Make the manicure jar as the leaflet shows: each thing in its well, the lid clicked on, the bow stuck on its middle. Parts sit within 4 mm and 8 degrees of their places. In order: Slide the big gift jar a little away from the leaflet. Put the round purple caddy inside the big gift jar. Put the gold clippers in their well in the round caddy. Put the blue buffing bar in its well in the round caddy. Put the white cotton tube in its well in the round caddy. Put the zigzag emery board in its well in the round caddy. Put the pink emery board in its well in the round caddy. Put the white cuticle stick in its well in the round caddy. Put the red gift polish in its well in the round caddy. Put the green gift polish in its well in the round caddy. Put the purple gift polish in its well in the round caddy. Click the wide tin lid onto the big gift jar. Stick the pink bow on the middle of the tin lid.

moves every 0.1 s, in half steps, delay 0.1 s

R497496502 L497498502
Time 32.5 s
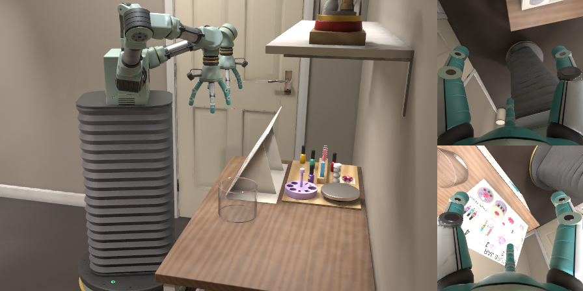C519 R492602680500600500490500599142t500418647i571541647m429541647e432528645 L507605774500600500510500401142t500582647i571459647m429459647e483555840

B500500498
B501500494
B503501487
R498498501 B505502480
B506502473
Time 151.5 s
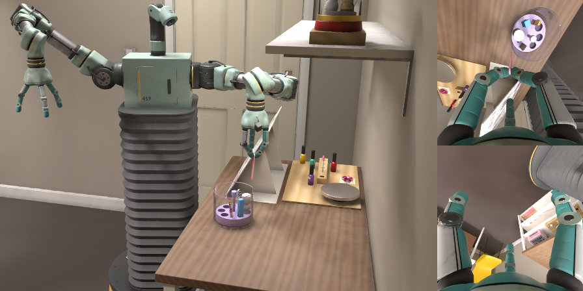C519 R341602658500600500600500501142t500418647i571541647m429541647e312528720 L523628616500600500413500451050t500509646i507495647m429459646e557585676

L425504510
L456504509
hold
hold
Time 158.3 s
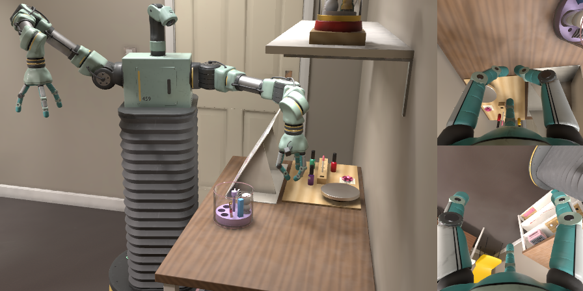C519 R341602657500600500600500501142t500418647i571541647m429541647e311528720 L567646614504600501401504486058t500517646i510494647m429459646e564590685

L594496602498524501500
L582496613500524500500
L571498622501524502500
L562498626501524502500
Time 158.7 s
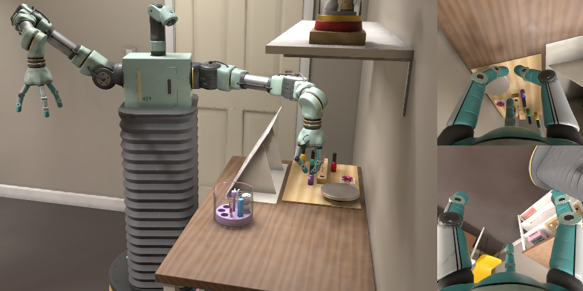C519 R341602658500600500600500501142t500418647i571541647m429541647e312528720 L582646632503600500400503501058t500517646i510494647m429459646e574588703

L556498629500524503500
L550496631500524503500
L547496633500522503500
L545496634501520502500
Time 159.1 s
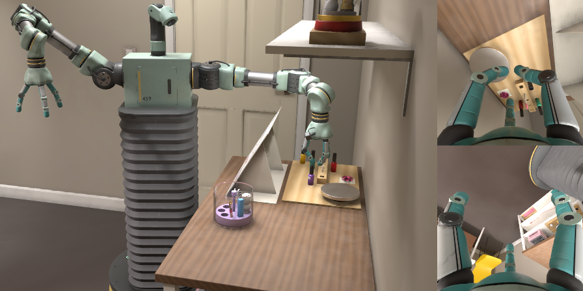C519 R341602658500600500600500501142t500418647i571541647m429541647e312528720 L591646654502600499401502515058t500517646i510494647m429459646e580586724

L545496634501520502500
L544496633501520502500
L544498633500518503500
L543498631500516503500
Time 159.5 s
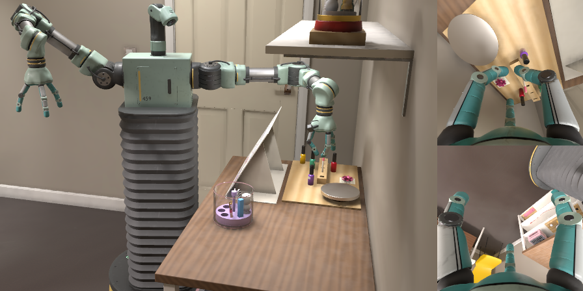C519 R341602658500600500600500501142t500418647i571541647m429541647e312528720 L599646676501600500403501526058t500517646i510494647m429459646e581582745

L542504627e486480597
L538510615501506502500e483486583
L527524585e487496558
L516532553e491502535
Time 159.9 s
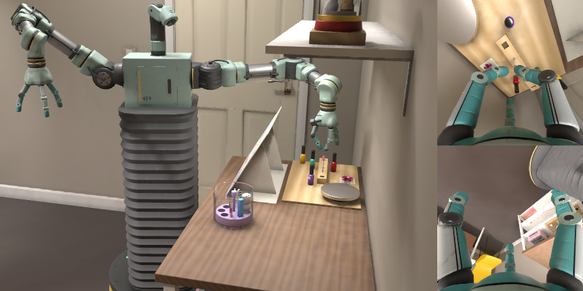C519 R341602658500600500600500501142t500418647i571541647m429541647e312528720 L606648696500600500405500531058t500517646i510494647m429459646e578579760

L507526525
L501512512
hold
hold
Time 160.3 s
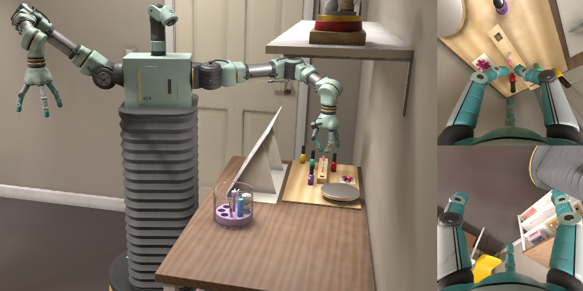C519 R341602657500600500600500501142t500418647i571541647m429541647e312528720 L607652699499600500405499531058t500517646i510494647m429459646e578579762

hold
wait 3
L497496500
L497496500
hold
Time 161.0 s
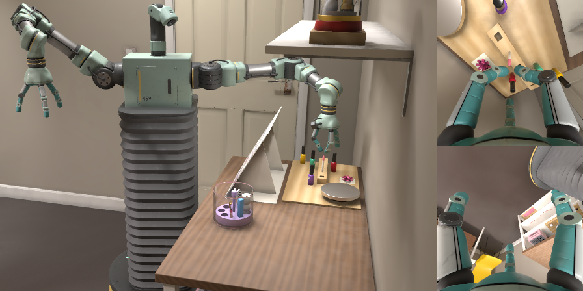C519 R341602658500600500600500501142t500418647i571541647m429541647e312528720 L607652699500600500405500531058t500517646i510494647m429459646e578579762

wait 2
Lt500504500i506497499m487493492
Lm486492491
Li507496500m486492491
Lm491495494
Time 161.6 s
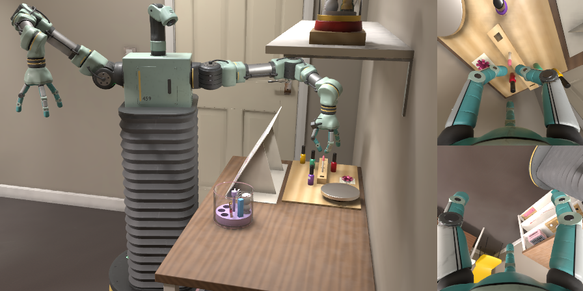C519 R341602658500600500600500501142t500418647i571541647m429541647e312528720 L607652698500600500405500531072t500520646i514492646m418453640e578579762

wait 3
Li501500500
hold
hold
L498512501499500498500
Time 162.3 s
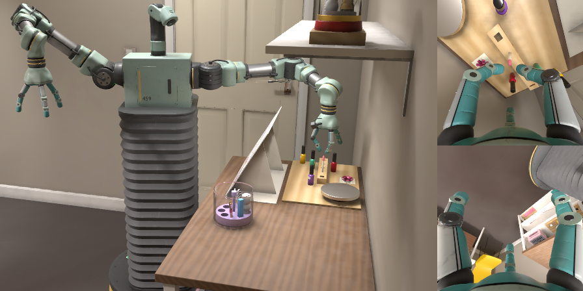C519 R341602658500600500600500501142t500418647i571541647m429541647e312528720 L607652698500600500405500531080t500521646i518490647m411449635e578579762

L498526501
L498536501
L500534503
L500522503
